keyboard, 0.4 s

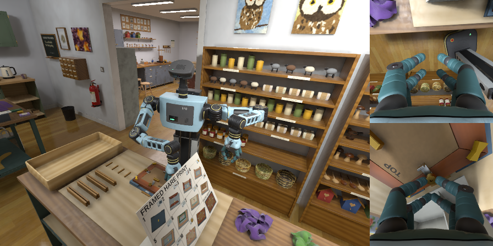R -31 724 733, 8 98 -19, 93 0 38, 13, tips 18 -14 130, 19 15 130, -19 5 127, -19 -5 127. L 276 575 793, 0 100 0, -82 0 58, 21, tips 18 19 131, 19 -19 131, -19 -19 131, -19 19 131. Base. Camera 787, 2 42 91, 100 -4 0

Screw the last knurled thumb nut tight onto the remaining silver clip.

R> a2 e6 x13 L> x1
